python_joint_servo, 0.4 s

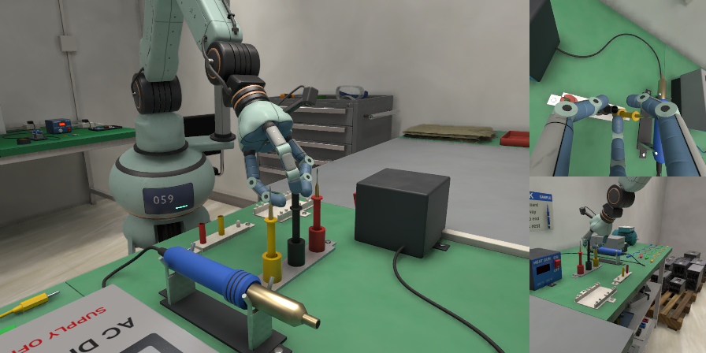R joints -11 26 100 -7 1 87, 637 130 127, 66 15 -74, 30 -95 8, 31, tips 0 -24 147, 20 11 147, -20 12 147. Torso joints 211. Base. Camera 1110 -83 288, -91 33 -26, 35 94 -3
arm.servo_j([-0.188, 0.452, 1.752, -0.115, 0.020, 1.513])
arm.gripper.move(0.031)
arm.move_thumb(0.000, -0.024, 0.147)
arm.move_index(0.020, 0.011, 0.147)
arm.move_middle(-0.020, 0.012, 0.147)
torso.move(0.211)
base.move(0.000, 0.000, 0.000)

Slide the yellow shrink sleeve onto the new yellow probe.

arm.servo_j([-0.180, 0.389, 1.862, -0.083, -0.034, 1.487])
arm.move_thumb(0.000, -0.023, 0.147)
arm.move_index(0.021, 0.012, 0.147)
